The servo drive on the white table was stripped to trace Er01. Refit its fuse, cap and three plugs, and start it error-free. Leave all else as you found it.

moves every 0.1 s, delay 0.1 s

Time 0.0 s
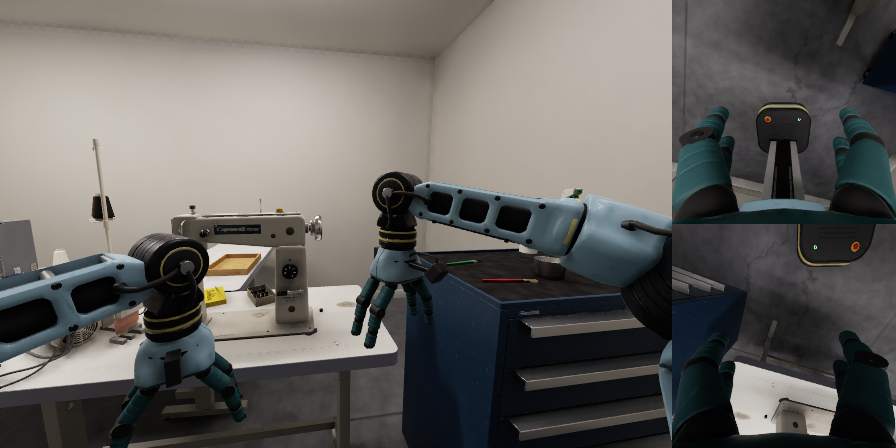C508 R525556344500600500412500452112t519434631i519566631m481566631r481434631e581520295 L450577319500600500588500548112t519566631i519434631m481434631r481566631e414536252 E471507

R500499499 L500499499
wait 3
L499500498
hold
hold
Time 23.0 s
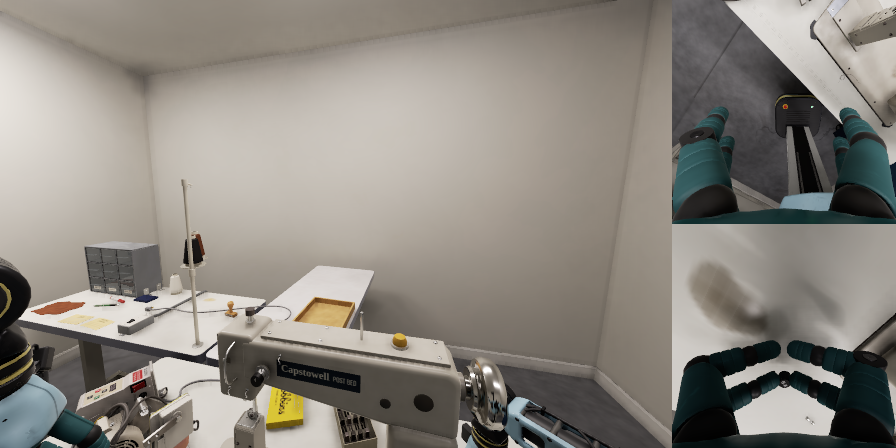C508 R575654350500600499405500469005t519490609i519510609m481512611r481488611e610591283 L424577295500600500588500548112t519566631i519434631m481434631r481566631e390538228 E471507

R498497534501556499500m500493495e486489532
R495497531501557499500m500493495r500507495e483504525
R490498526502557500500m500492494r500507494
R485499522501556500500
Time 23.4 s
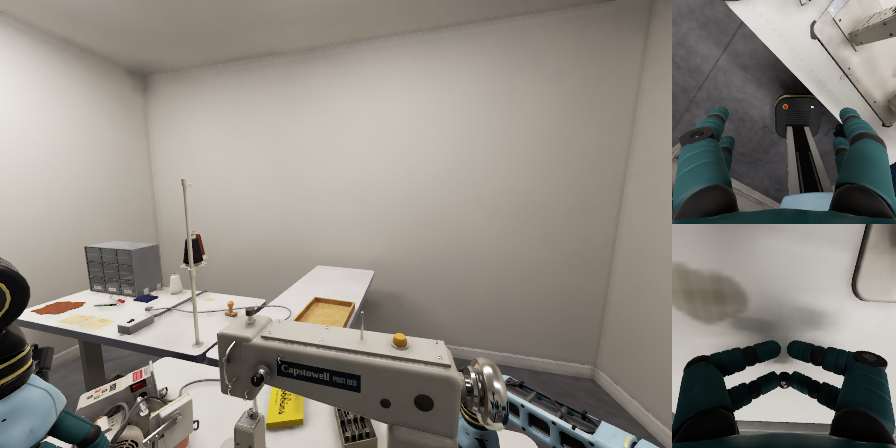C508 R575654363500600499406501535005t519490609i519510609m481512610r481488610e604589294 L424577295500600500588500548112t519566631i519434631m481434631r481566631e390538227 E471507

R481500518501556500500
R479500516501556500500r500508494
R478500514501556500500m500492494
R478500512501556499500
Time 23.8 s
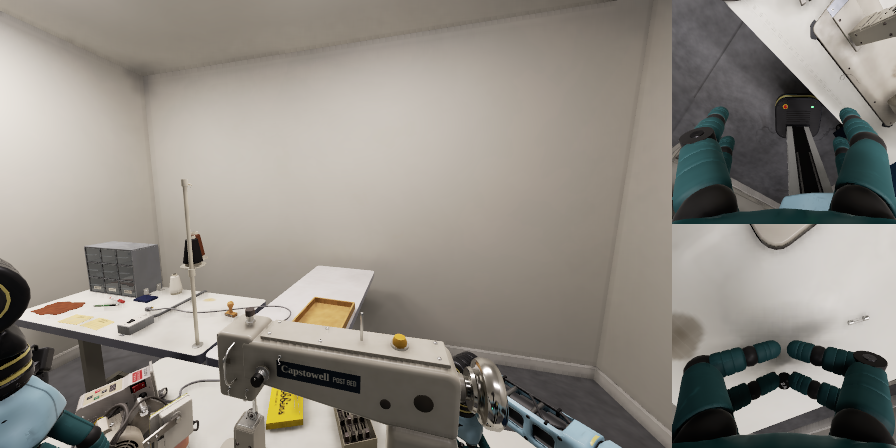C508 R571654368500600499437501577005t519490609i519510609m481512610r481488609e599595298 L424577295500600500588500548112t519566631i519434631m481434631r481566631e390538227 E471507

R478500509501556499500
R477500506501556499500r500509494
R476500503501556500500m500491494
R476501502501556500500
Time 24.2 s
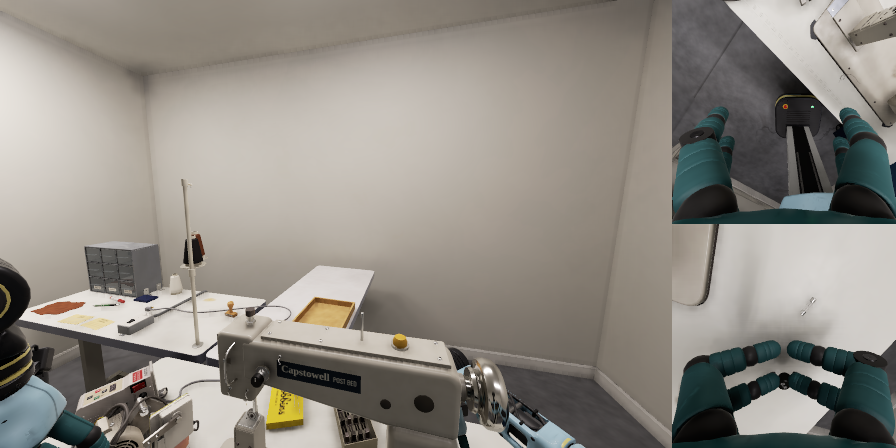C508 R564654372500600499491501600005t519490609i519510609m481511609r481488609e593601301 L424577294500600500588500548112t519566631i519434631m481434631r481566631e390538227 E471507

R480501501501547500500
R487500500501531500500
R493500499500516500500r500510494
hold
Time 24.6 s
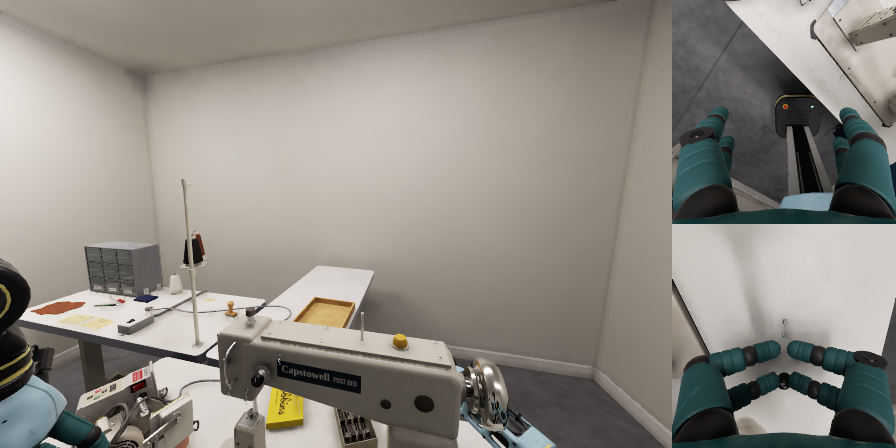C508 R558655373500600500542500591005t519490609i519510609m481511609r481488609e588606302 L424577294500600500588500548112t519566631i519434631m481434631r481566631e391538227 E471507

Rm500490493
Rr500510493
hold
hold
Rr500511493
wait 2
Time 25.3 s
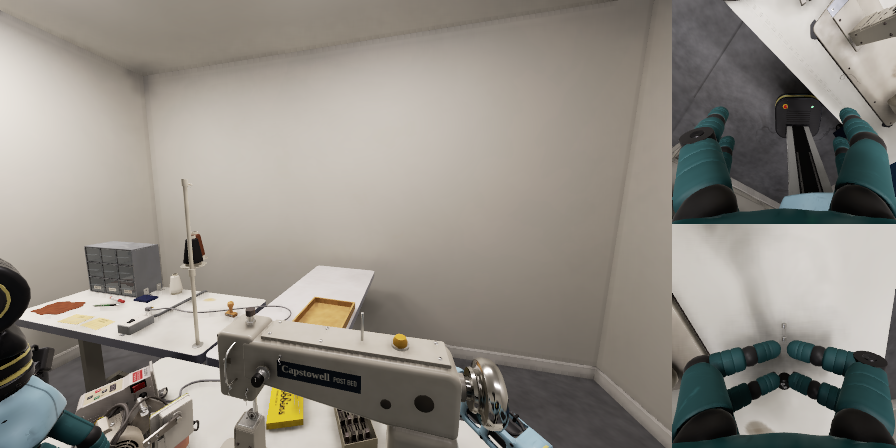C508 R557655373500600499547501588005t519490609i519510609m481511609r481489610e587606302 L424577294500600500588500548112t519566631i519434631m481434631r481566631e390538227 E471507

R500504498501500500500m500489493
R501508498r500511492
R501511498
R501511499501500500500
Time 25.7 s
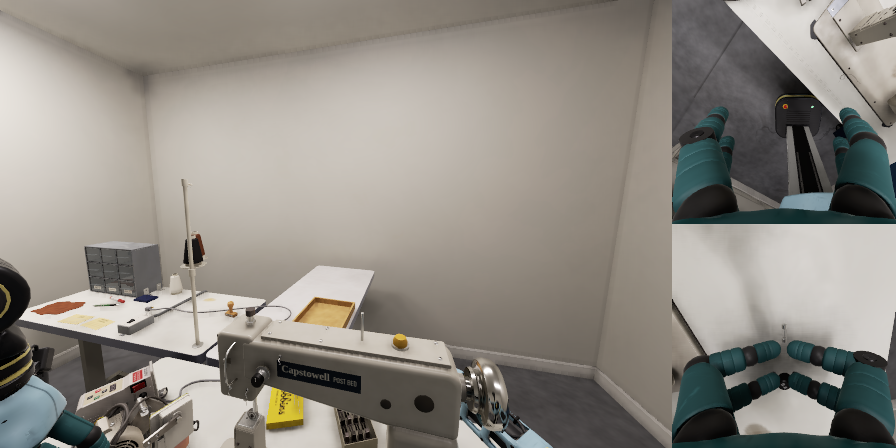C508 R557656372500600500547500588005t519490609i519510609m481511609r481489610e587606302 L424577294500600500588500548112t519566631i519434631m481434631r481566631e390538227 E471507

R500510499m500489492
R500509499r500511492
hold
hold
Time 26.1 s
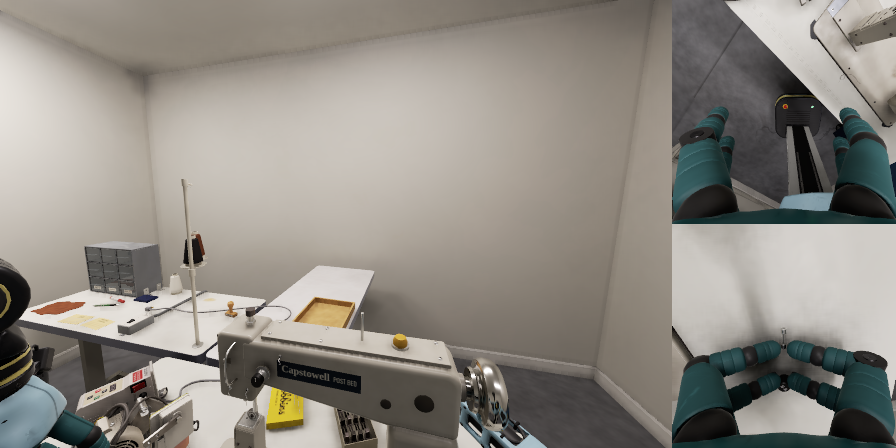C508 R557660373500600500547500588005t519490609i519510609m481511609r481489609e587607301 L424577294500600500588500548112t519566631i519434631m481434631r481566631e390538227 E471507

Rm500493495r500508494
Rm500502502r500498502
Rm500505503r500495503
Ri500500501m500505503r500495503
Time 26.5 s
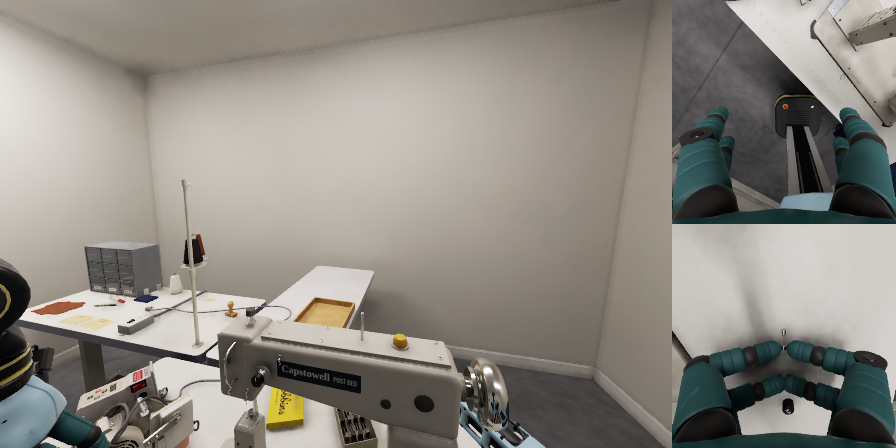C508 R557660373500600501547500588004t519490609i519510609m481507607r481493607e587608301 L424577295500600500588500548112t519566631i519434631m481434631r481566631e391538228 E471507

Rt500493501i500506501m500509502r500491502
Rt500492501i500507501
Rt500492501i500508501
Rt500494500i500506500r500496500
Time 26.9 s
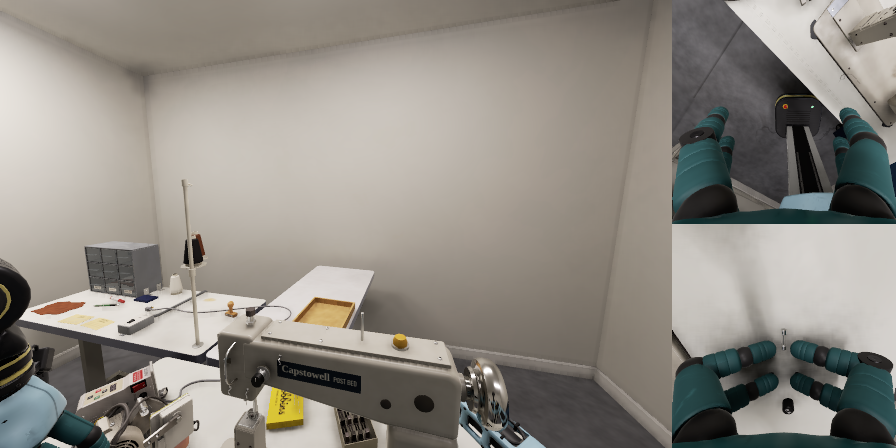C508 R557660373500600501547500588014t519485609i519514609m481515609r481486609e587608301 L424577295500600500588500548112t519566631i519434631m481434631r481566631e391538228 E471507

Rm500502500
Rm500502500
Rt500501500i500498499m500498499r500502499
Rt500505498i500492497m500493497r500507497
Rt500509496i500487493m500488493r500512493
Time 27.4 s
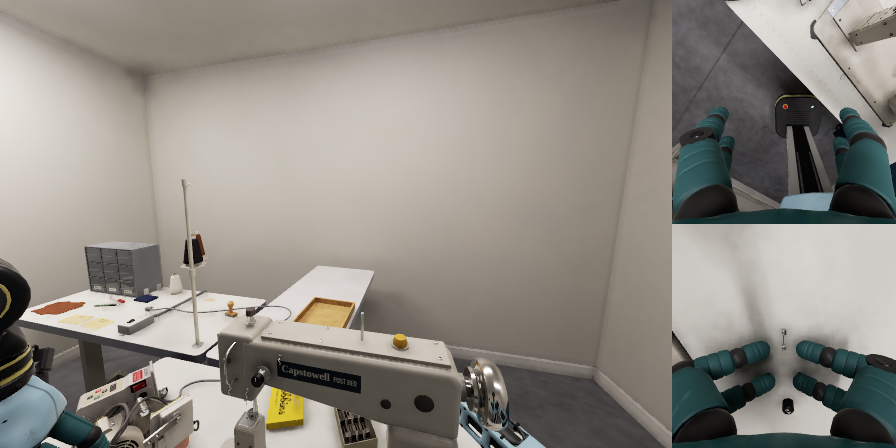C508 R557660373500600501547500588022t519481608i519518608m481516608r481484608e587608301 L424577295500600500588500548112t519566631i519434631m481434631r481566631e391538228 E471507

Rt500509494i500487491m500487491r500513491
Rt500499502i500504503m500505503r500495503
Rt500502503i500500506m500500506r500500506
hold
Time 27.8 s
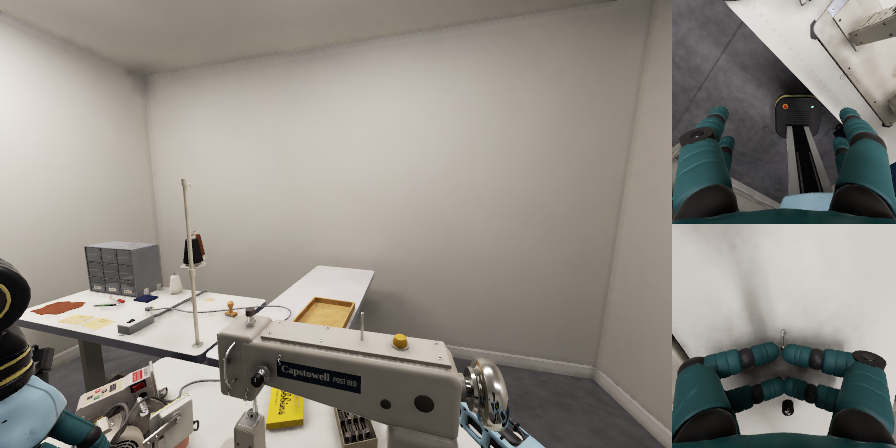C508 R557660373500600500547500588003t519488606i519507602m481507603r481493603e587608301 L424577294500600500588500548112t519566631i519434631m481434631r481566631e390538227 E471507

hold
Rt500504501i500496501m500496501r500504501
Rt500505500i500496500r500504500
Ri500496500m500497500
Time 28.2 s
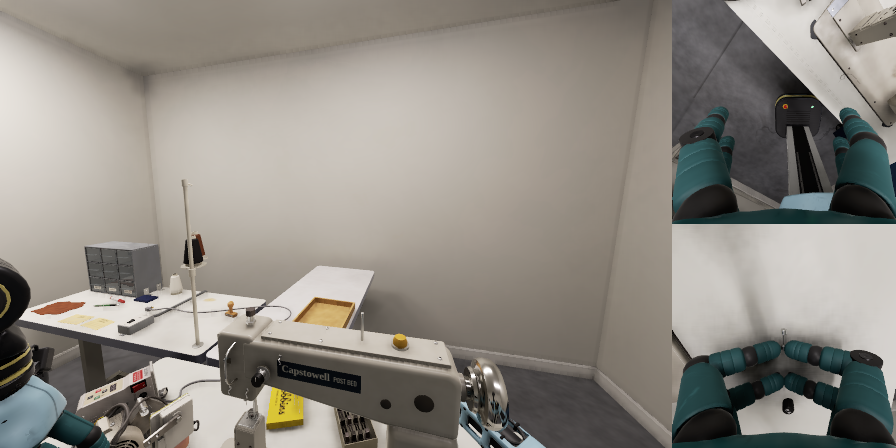C508 R557660373500600500547500588002t519490609i519508609m481507609r481493609e587608301 L424577295500600500588500548112t519566631i519434631m481434631r481566631e391538228 E471507

Rt500501499i500498498m500497498r500502498
Rt500501498i500496497m500496497r500504497
Rt500502498i500495496m500495496r500505496
Ri500496498m500495497r500505497
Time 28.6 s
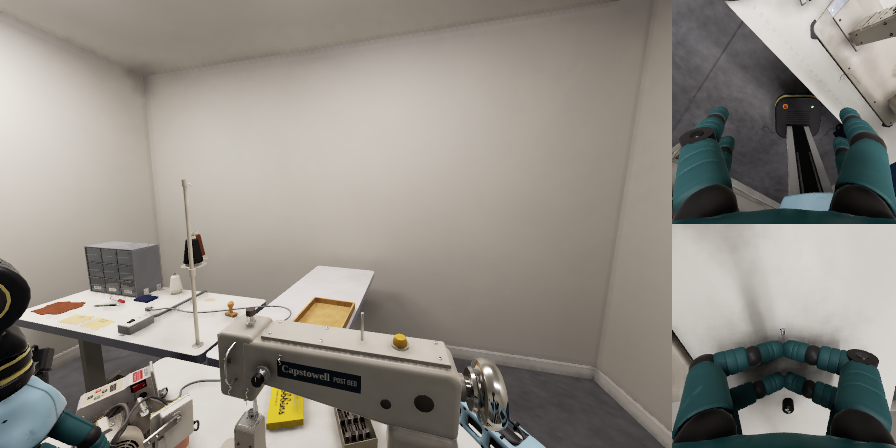C508 R557660373500600500547500588000t519493608i519505608m481506609r481494609e587608301 L424577295500600500588500548112t519566631i519434631m481434631r481566631e391538228 E471507

hold
hold
Rt500501500i500498499m500498499r500502499
R500499499t500500499i500500499m500500499r500500499
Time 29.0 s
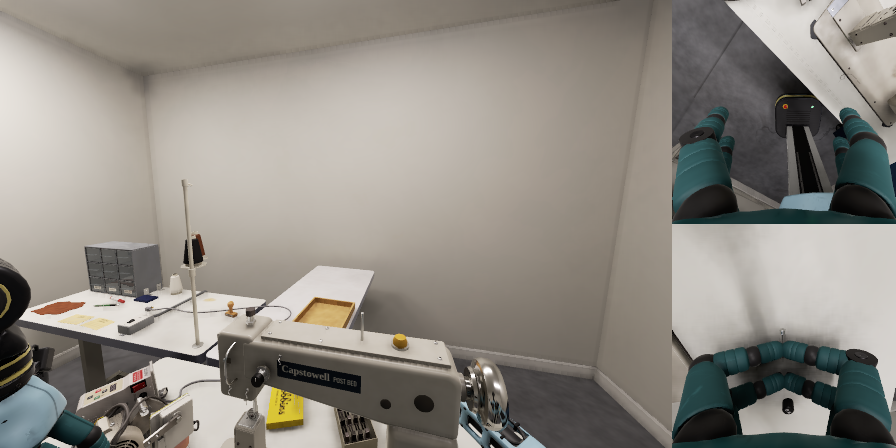C508 R557660373500600501547500588000t519493608i519505608m481506609r481494609e587608301 L424577295500600500588500548112t519566631i519434631m481434631r481566631e391538228 E471507

Rt500498500i500502500m500502500r500498500
R500498499t500495500i500505500m500504500r500496500
Rt500490501i500513501m500511500r500489500
R500497498t500491501m500511500
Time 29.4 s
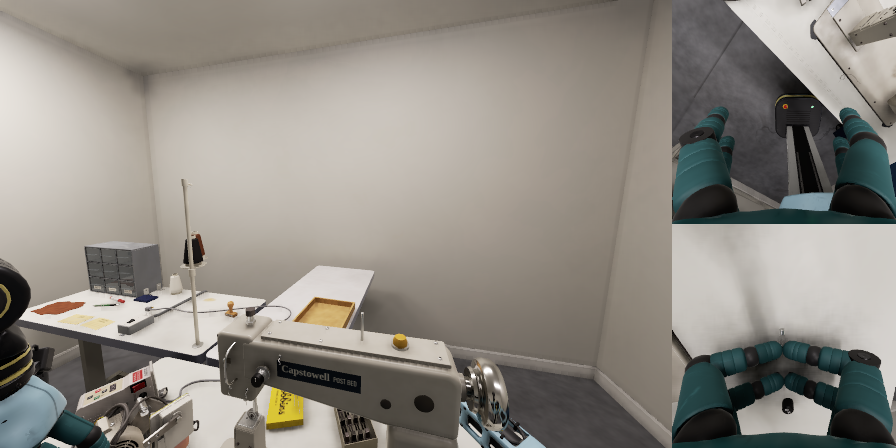C508 R557660373500600500547500588002t519490608i519508608m481509609r481491609e587607301 L424577295500600500588500548112t519566631i519434631m481434631r481566631e390538227 E471507

R505497496r500492500
R511497494
R516498493t500499500
R518498492
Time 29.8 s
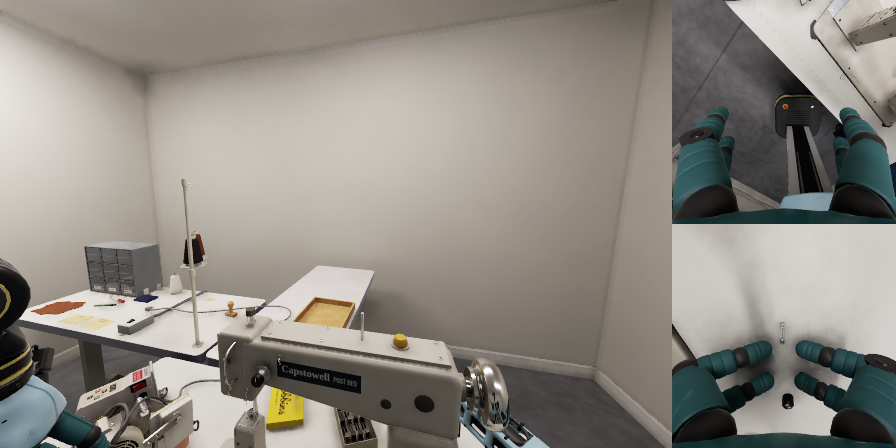C508 R560659372500600501547499588020t519482609i519518609m481518609r481482609e589607300 L424577294500600500588500548112t519566631i519434631m481434631r481566631e391538227 E471507

R518499491
R517499492
R514500493
R510501495
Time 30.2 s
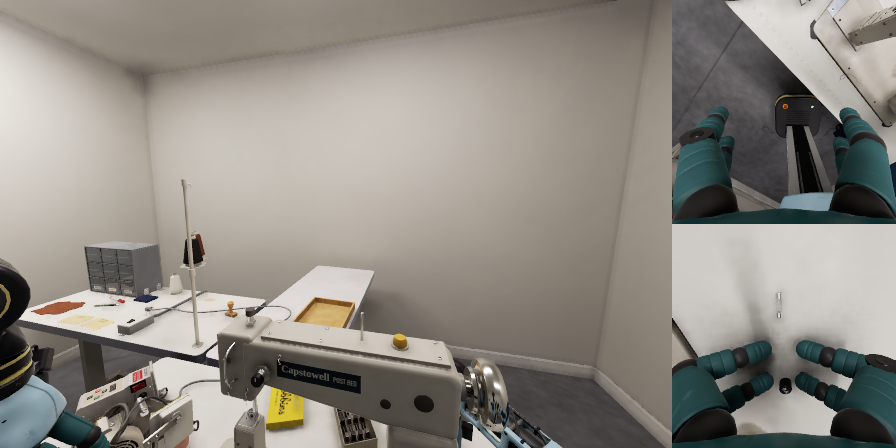C508 R565659370500600501547500588021t519482609i519518609m481519609r481482609e592606298 L424577294500600500588500548112t519566631i519434631m481434631r481566631e390538227 E471507

R506501496
hold
R501500498
hold
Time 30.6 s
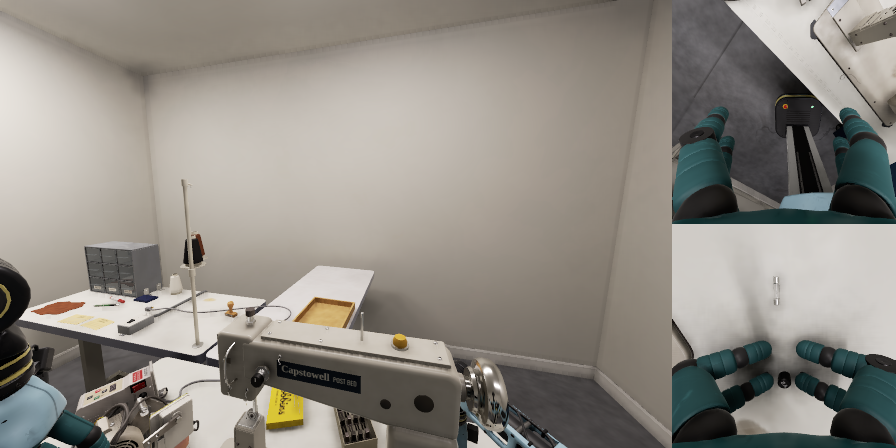C508 R567660369500600500547500588021t519482609i519518609m481519609r481482609e594605297 L424577295500600500588500548112t519566631i519434631m481434631r481566631e390538227 E471507

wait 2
Rt500505500i500495500m500495500r500505500
R501499498
Rt500505500i500495500m500495500r500505500
Rt500501499i500499499m500499499r500501499
Rt500502499i500497498m500497498r500503498
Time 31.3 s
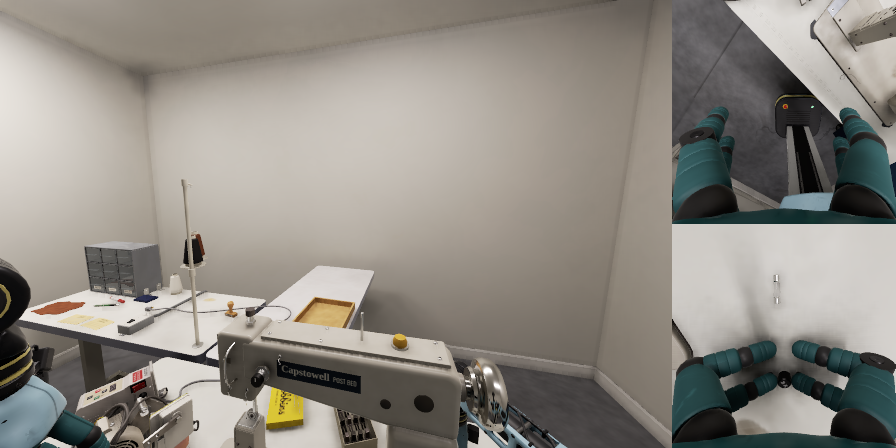C508 R567660369500600500547500588011t519487609i519514609m481514609r481486609e594605296 L424577295500600500588500548112t519566631i519434631m481434631r481566631e390538227 E471507

Rt500501499
hold
Rt500501500m500497499r500503499
Ri500499500
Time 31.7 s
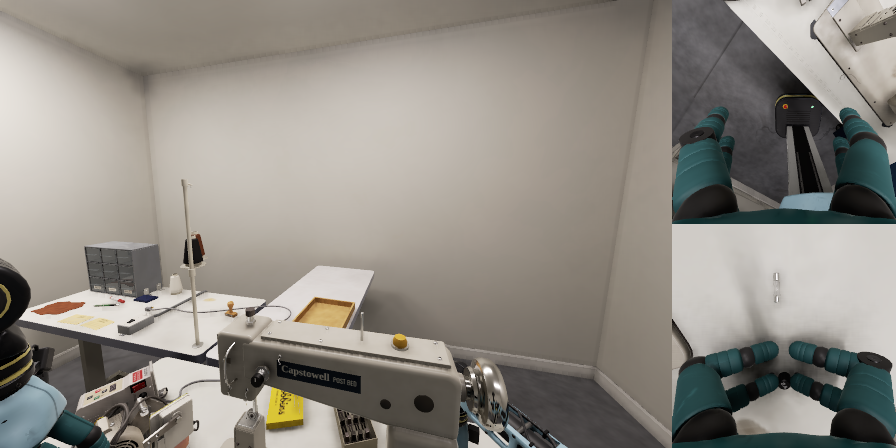C508 R567660369500600500547500588008t519488608i519512607m481513608r481487608e594605296 L424577295500600500588500548112t519566631i519434631m481434631r481566631e390538227 E471507

hold
hold
R498495500
R496491501
R489491503
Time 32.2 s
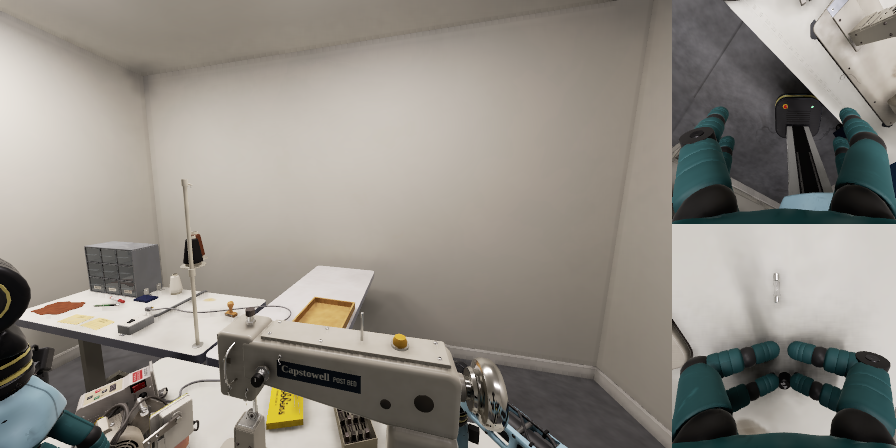C508 R567660369500600500547500588006t519489608i519511607m481513608r481487608e594605296 L424577295500600500588500548112t519566631i519434631m481434631r481566631e390538227 E471507

R483493505
R477496507
R476499507
R480502506
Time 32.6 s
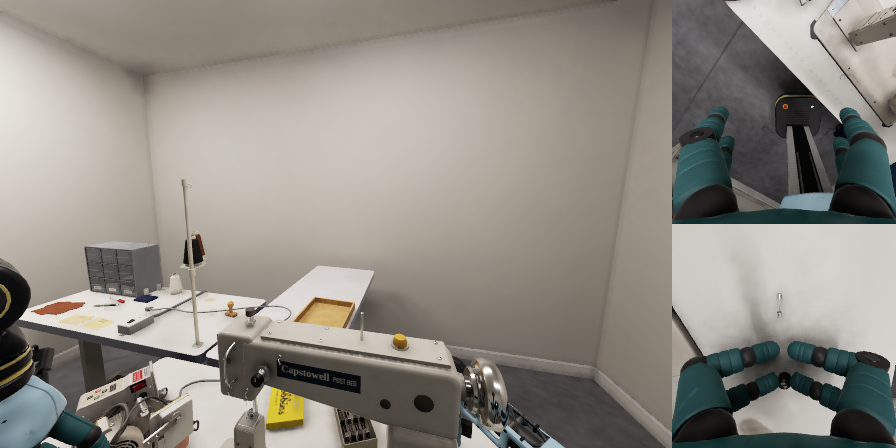C508 R562658371500600500547500588006t519489608i519511607m481513608r481487609e590606300 L424577295500600500588500548112t519566631i519434631m481434631r481566631e390538227 E471507

R486504504
R492506501
R496507500
hold
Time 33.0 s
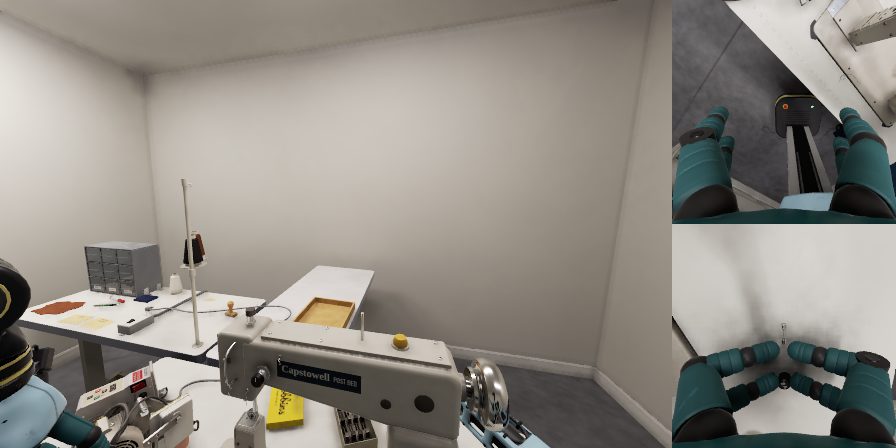C508 R558659372500600500547500588006t519489608i519511607m481513608r481487609e587607301 L424577294500600500588500548112t519566631i519434631m481434631r481566631e391538227 E471507

hold
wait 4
Rt500499500i500501500m500499499r500501499
Rt500497501i500503501m500501500r500498500
Rt500496501i500505502m500503501r500497501
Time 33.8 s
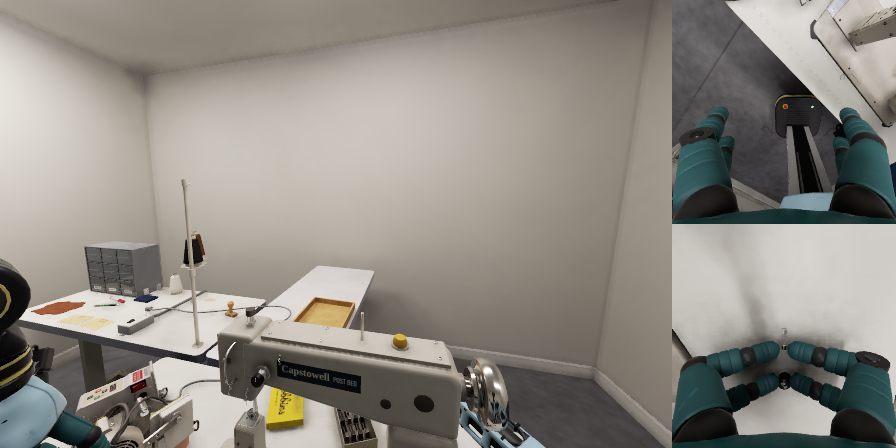C508 R557660372500600500547500588006t519489608i519511607m481513608r481487608e587608301 L424577295500600500588500548112t519566631i519434631m481434631r481566631e390538227 E471507

Rt500496501r500497501
Rm500503501r500497501
Rt500497501r500497501
hold
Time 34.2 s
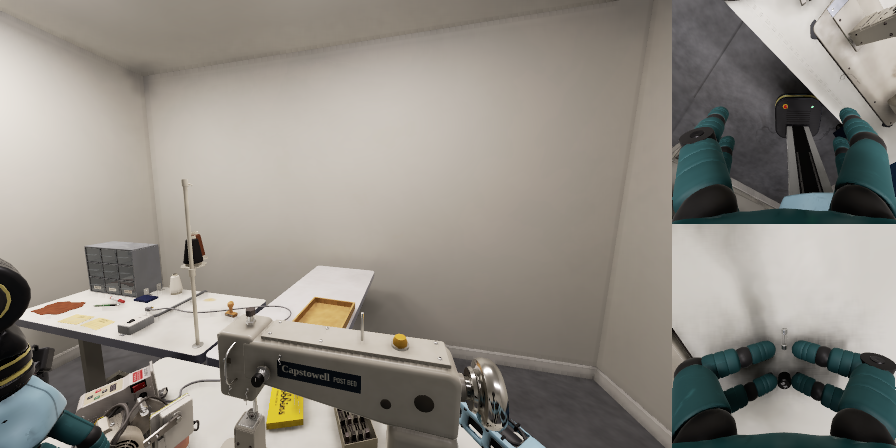C508 R557660372500600500547500588015t519484609i519515609m481516609r481485609e587608301 L424577295500600500588500548112t519566631i519434631m481434631r481566631e391538228 E471507

Rm500502501
Rr500498501
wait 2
R501501499
R502500498
hold
Rt500500501r500499501
hold
Rr500500501
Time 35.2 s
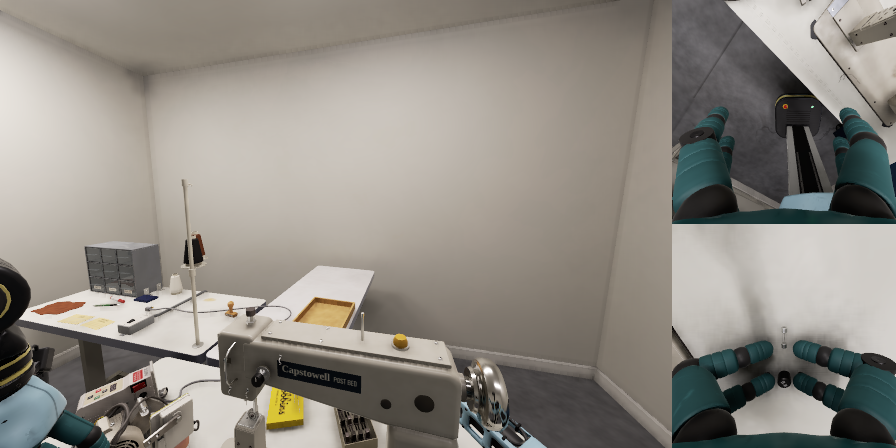C508 R558660372500600500547500588016t519483609i519516609m481517609r481483609e587607301 L424577295500600500588500548112t519566631i519434631m481434631r481566631e391538227 E471507

Rm500500501
hold
Rt500505500i500495500m500495500r500505500
hold
Rt500505500i500495500m500495500r500505500
Rt500505500i500495500m500499500r500501500
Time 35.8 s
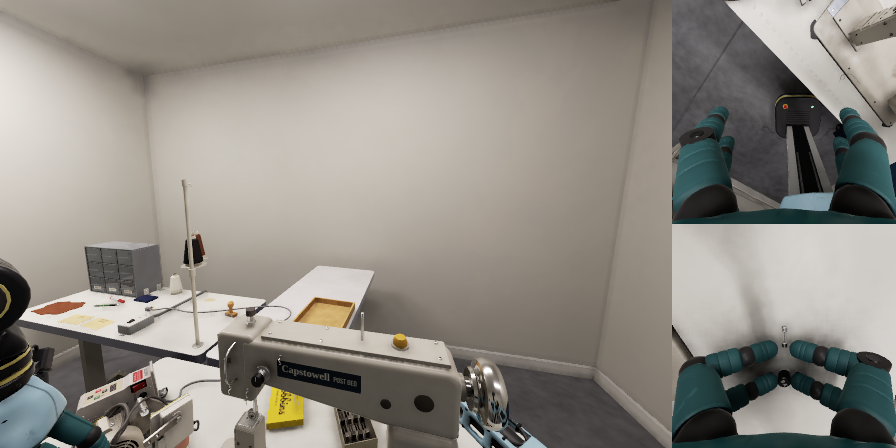C508 R558660372500600500547500588008t519488609i519512609m481514609r481487609e587607301 L424577295500600500588500548112t519566631i519434631m481434631r481566631e391538228 E471507

Rt500505500i500495500r500499500
Rt500505500i500495500m500501500
Ri500497500m500499500r500501500
Rt500503497i500495496m500493496r500507496
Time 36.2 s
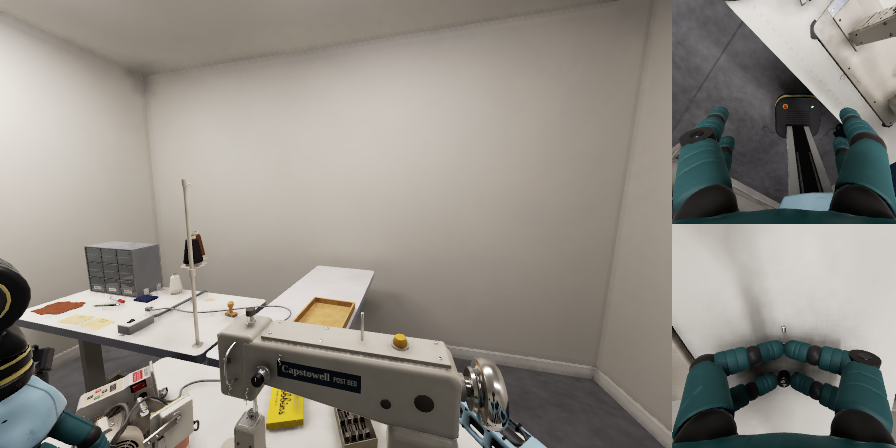C508 R558660372500600500547500588000t519493609i519507609m481514609r481486609e587607301 L424577295500600500588500548112t519566631i519434631m481434631r481566631e391538228 E471507

Ri500494495m500491495r500509495
Rt500501497i500497496m500494496r500506496
R500500499i500497497
Rt500502498m500494496r500506496
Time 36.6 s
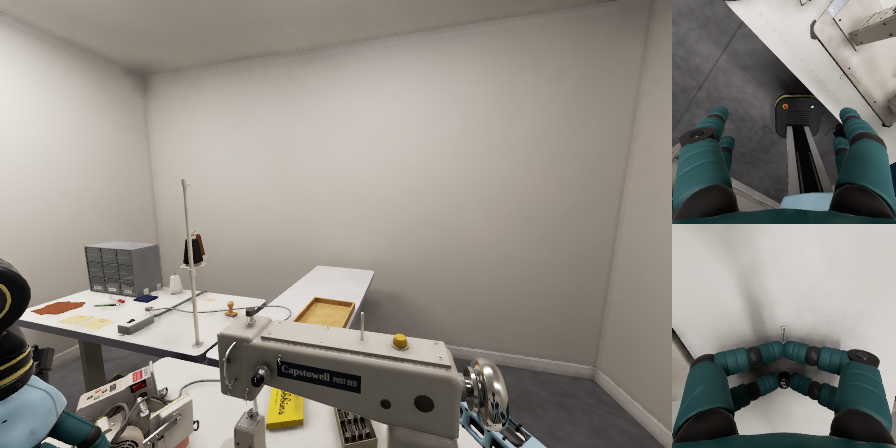C508 R558660372500600500547500588000t519494608i519506607m481512609r481488608e587607301 L424577295500600500588500548112t519566631i519434631m481434631r481566631e390538227 E471507

Ri500496498r500507496
Ri500496497m500493495r500507495
Rt500503499m500492495r500508495
Rt500503498i500495496m500492494r500509494
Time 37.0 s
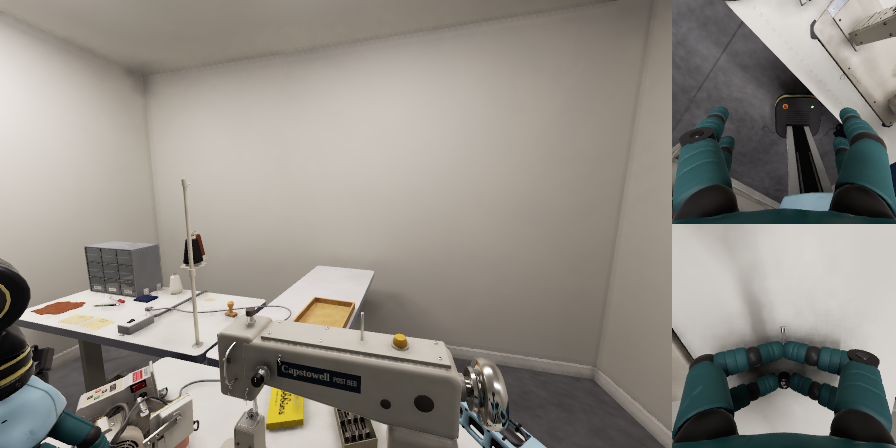C508 R558660372500600500547500588000t519493607i519506607m481512608r481488608e587607301 L424577295500600500588500548112t519566631i519434631m481434631r481566631e390538227 E471507

Rt500504498i500494496m500491494
R500499499
R500496499t500504497i500493495m500490493r500510493
R502492498500498500500t500505496
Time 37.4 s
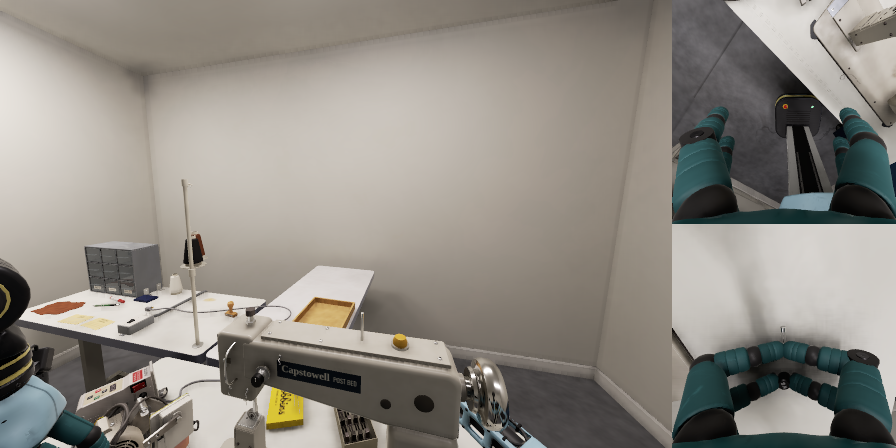C508 R558660372500600500547500588000t519494608i519506608m481512608r481488608e587607301 L424577295500600500588500548112t519566631i519434631m481434631r481566631e390538227 E471507

R510487495500492500500i500492494m500489492r500511492
R522483491500483500500i500491493r500512491
R537483485500473500500t500506496m500488491
R549485480500464500500
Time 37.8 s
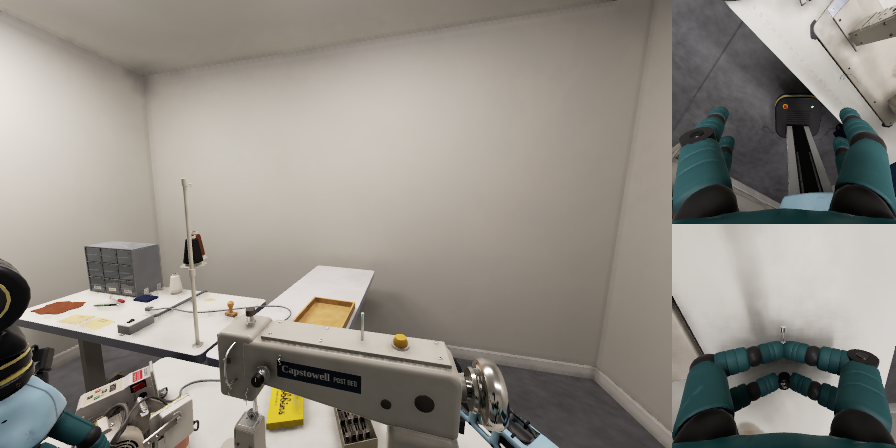C508 R562657371500600501538500593000t519494608i519506608m481511608r481489608e590606300 L424577294500600500588500548112t519566631i519434631m481434631r481566631e391538227 E471507

R556486477499459500500t500506495i500490492m500487490r500513490
R558485475499456500500
R558484474499455500500t500507495i500489491m500486489r500514489
R559483472500454499500
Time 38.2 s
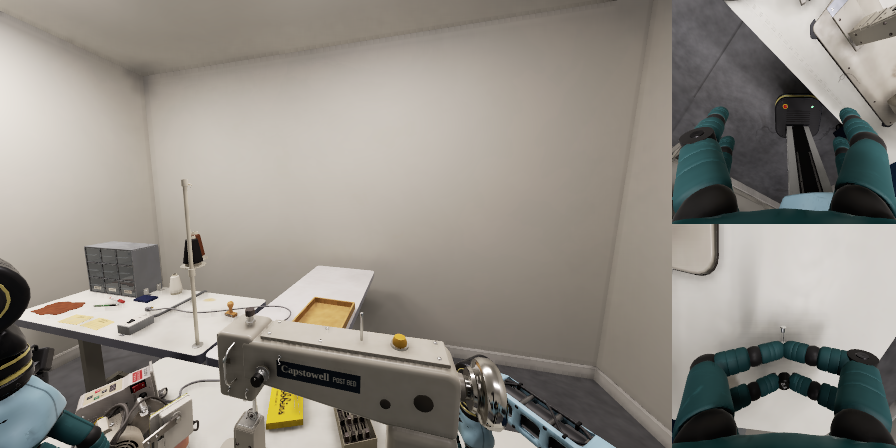C508 R578653364499600500496500600000t519494608i519506608m481511608r481489608e602597292 L424577295500600500588500548112t519566631i519434631m481434631r481566631e390538227 E471507

R560482471500455499500
R559483471500457499500
R545487477499469499500t500507494i500488490m500486488r500514488
hold
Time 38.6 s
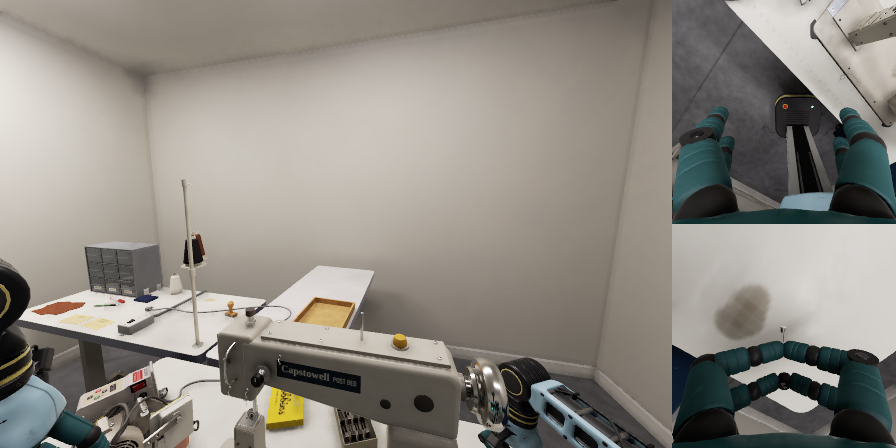C508 R598647355498600501447498585000t519494608i519506608m481511608r481489608e609596279 L424577295500600500588500548112t519566631i519434631m481434631r481566631e390538228 E471507

R512497493499492498500
hold
hold
hold
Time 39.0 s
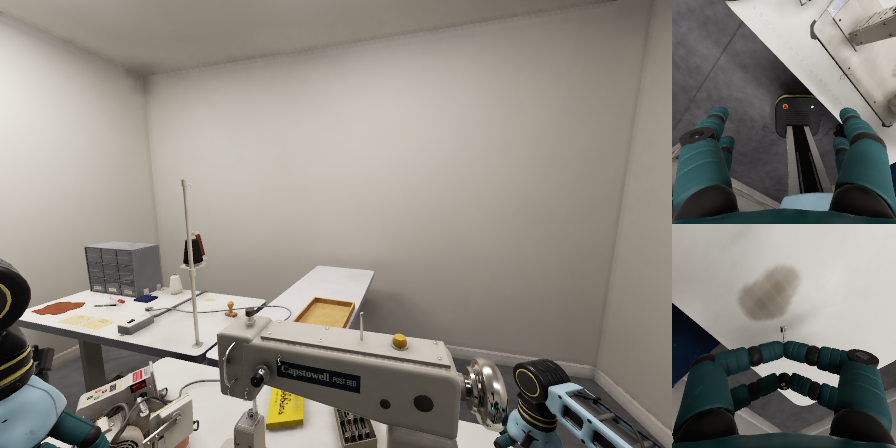C508 R601647354500600500442500581000t519494608i519506608m481511608r481489608e610595277 L424577295500600500588500548112t519566631i519434631m481434631r481566631e390538228 E471507

hold
R500496498 L500496498
R500490499e500492501 L500491499e501492501
R499483499e500484501 L500483499e501484501
R499475499e500476501 L499476499e501477501
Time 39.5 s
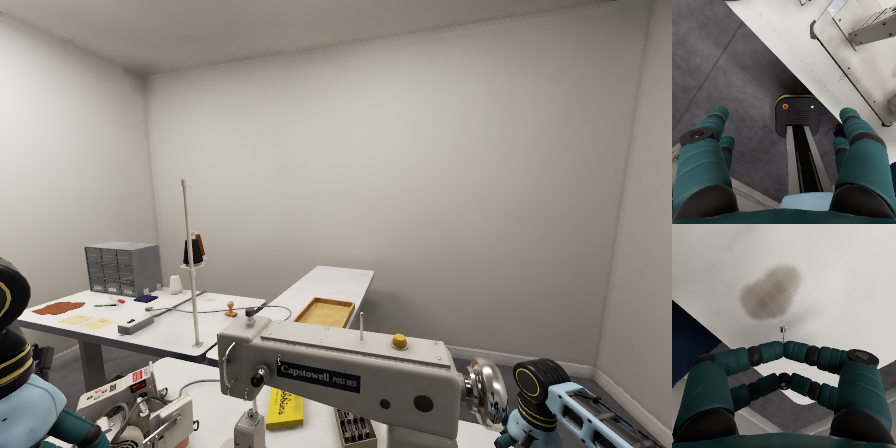C508 R601646354500600500442500581000t519494608i519506608m481511608r481489608e610595277 L424576295500600500588500548112t519566631i519434631m481434631r481566631e390538228 E471507

R500468499e500473501 L499469498e501472501
R500466499e500471501 L499467498e501471501
R500467499e500471501 L500468498e501471501
R500471499e500472501 L500471498e500472501
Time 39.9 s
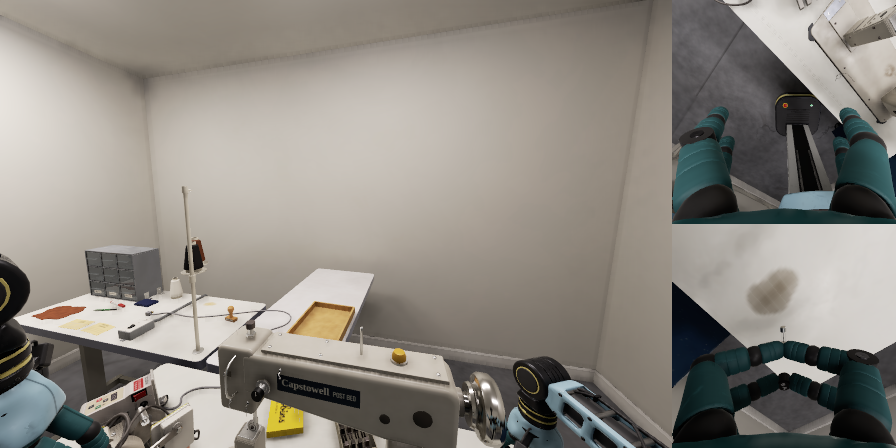C508 R601645354500600500442500581000t519494608i519506608m481511608r481489608e610594278 L424575295500600500588500548112t519566631i519434631m481434631r481566631e391536228 E471507

R500471498e500472501 L500472498e500472501
R500471498e500471501 L499471498e500472501
R499469498e500471501 L499470499e500471501
R499469499e500470501 L499470499e501471501
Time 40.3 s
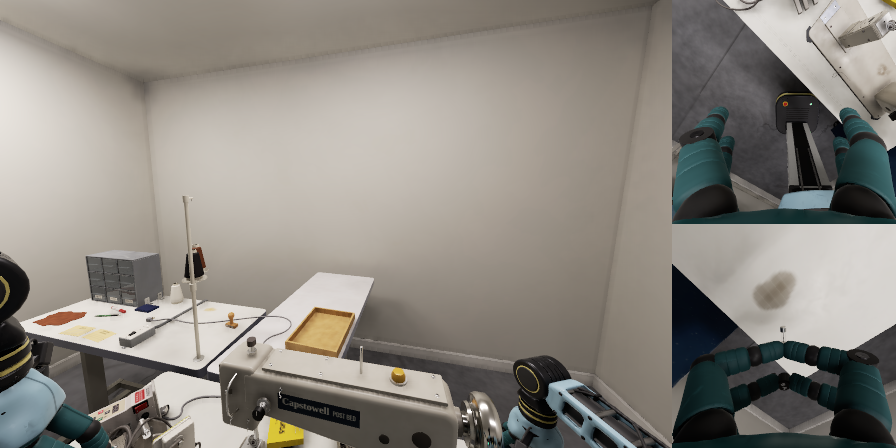C508 R601645354500600500442500581000t519494608i519506608m481511608r481489608e610595278 L424575295500600500588500548112t519566631i519434631m481434631r481566631e391538228 E471507

R499471499e500471501 L500472499e501471501
R500472499e500471501 L500472498e500472501
R500471499e500471501 L500471498e500471501
R500470498e500470501 L499470498e500471501
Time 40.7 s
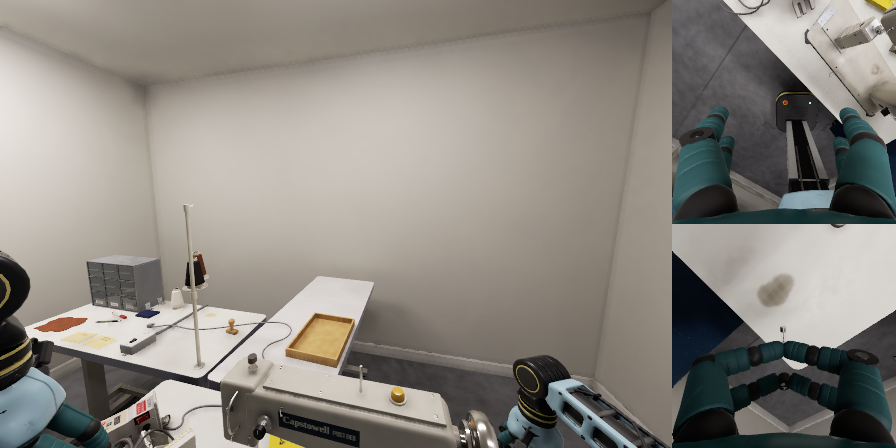C508 R601645354500600500442500581000t519494608i519506608m481511608r481489608e610595278 L424575295500600500588500548112t519566631i519434631m481434631r481566631e391537228 E471507

R500470498e500470501 L499471498e500471501
R500470498e500470501 L499471498e500471501
R500471499e500471501 L500473498e500471501
R499475499e499471501 L500476498e499472501
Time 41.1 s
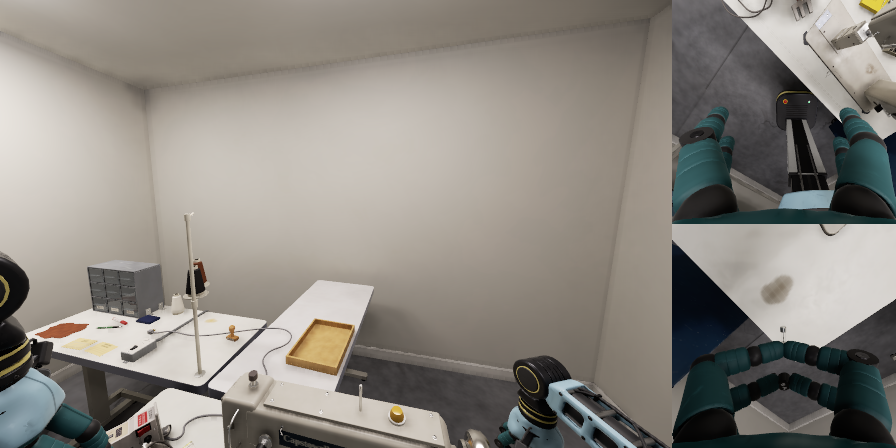C508 R601645354500600500442500581000t519494608i519506608m481511608r481489608e610595278 L424575295500600500588500548112t519566631i519434631m481434631r481566631e391538228 E471507

R499481499e499476501 L500482499e499478501
hold
hold
L499498498
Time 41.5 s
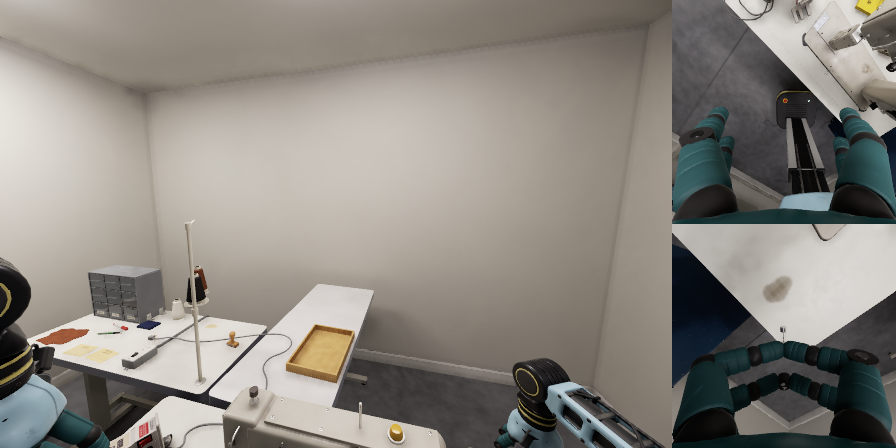C508 R601647354500600500442500581000t519494608i519506608m481511608r481489608e610596278 L424577295500600500588500548112t519566631i519434631m481434631r481566631e390538228 E471507

hold
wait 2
L500499498 B500502498
B500506496
B501511493
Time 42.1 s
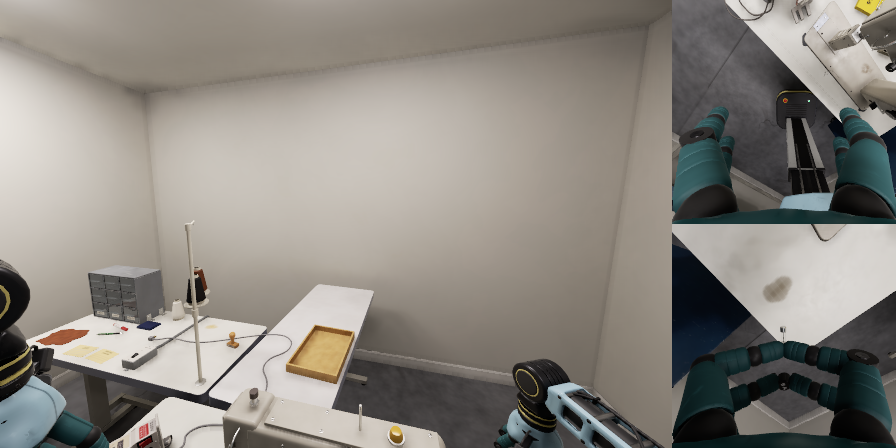C508 R601647354500600500442500581000t519494608i519506608m481511608r481489608e610596277 L424577295500600500588500548112t519566631i519434631m481434631r481566631e390538227 E471507

B501515490
B501520486
B501524483
B502528481
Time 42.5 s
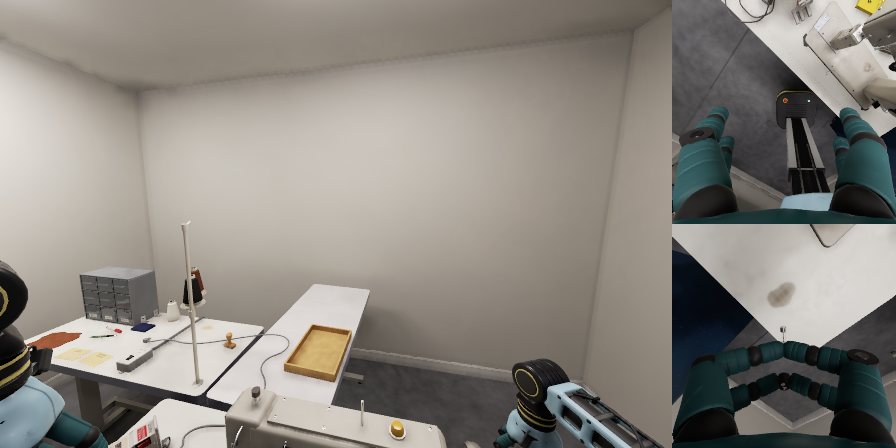C508 R600647353500600500442500581000t519494608i519506608m481511608r481489608e609596277 L424577294500600500588500548112t519566631i519434631m481434631r481566631e390538227 E471507

B502531478
B503535475
B503540472
B504544470
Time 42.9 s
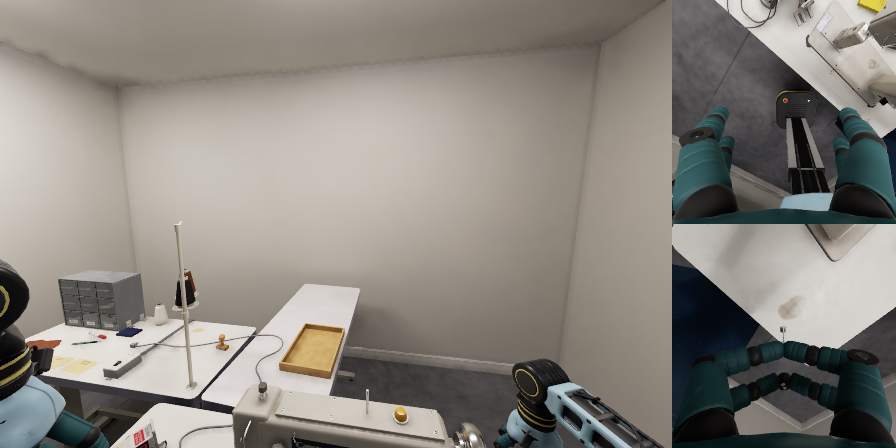C508 R600647354500600500442500581000t519494608i519506608m481511608r481489608e609596277 L424577295500600500588500548112t519566631i519434631m481434631r481566631e390538227 E471507

B504547467
B504550465
B504554463
B505557461
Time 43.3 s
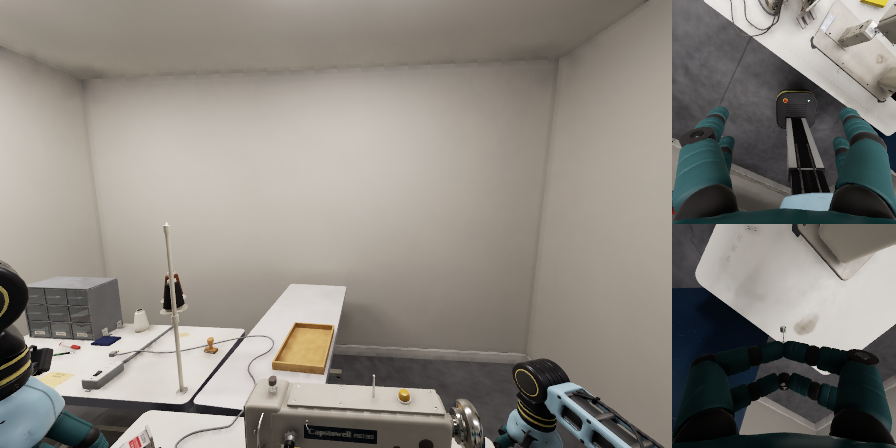C508 R600647354500600500442500581000t519494608i519506608m481511608r481489608e610596277 L424577295500600500588500548112t519566631i519434631m481434631r481566631e390538227 E471507

B505560458
B506562456
B506565454
B506567453
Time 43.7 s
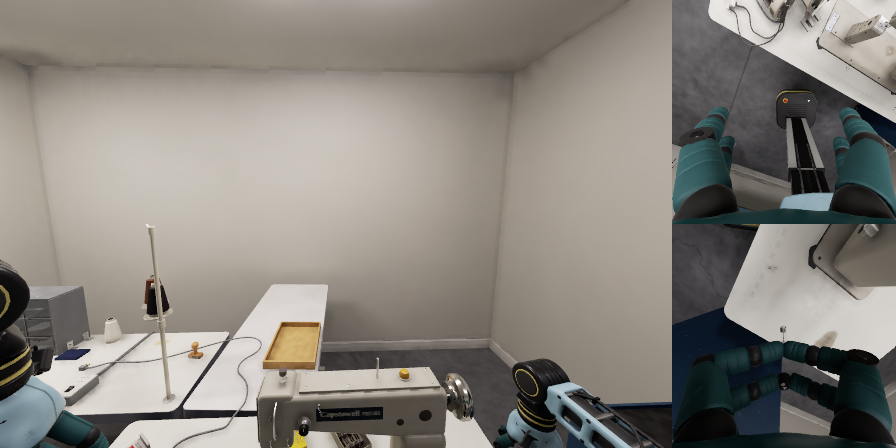C508 R600647354500600500442500581000t519494608i519506608m481511608r481489608e609596278 L424577295500600500588500548112t519566631i519434631m481434631r481566631e390538228 E471507

B506570451
B507572450
B507574448
Ri500488489m500486489r500514489 B508575448
